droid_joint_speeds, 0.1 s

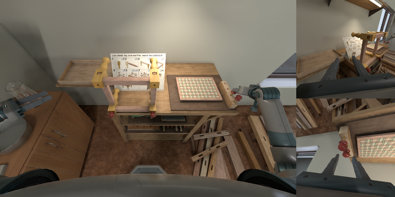R joints 6 42 8 96 28 -62 20, 638 -624 165, 66 -24 -71, 34 94 0, 54. L joints 21 91 -68 89 -149 -48 48, 517 560 273, 75 -61 -24, -59 -79 16, 54. Torso joints 918. Base. Head 0 54. Camera 126 1 793, 58 0 -81, 0 -100 0

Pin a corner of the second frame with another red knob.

[0.08, -0.04, -0.06, -0.15, -0.02, 0.09, -0.05, 0.58, 0.00, 0.00, 0.00, 0.00, 0.00, 0.00, 0.00, 0.58, 0.000, 0.000, 0.000, 0.00, 0.00, 0.00]
